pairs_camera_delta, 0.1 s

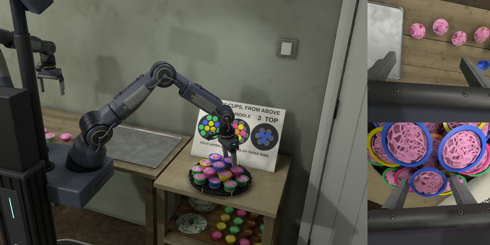R 205 163 1595, 14 88 46, -35 -39 85, 70. L -672 -160 1839, -2 91 40, -95 -14 27, 110. Base. Camera 1644, 2 -91 -41

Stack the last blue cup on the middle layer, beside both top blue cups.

R: position x=+0 y=-11 z=-4 | L: position x=+0 y=+0 z=+0 rotation rx=+0.0 ry=+0.0 rz=-0.1
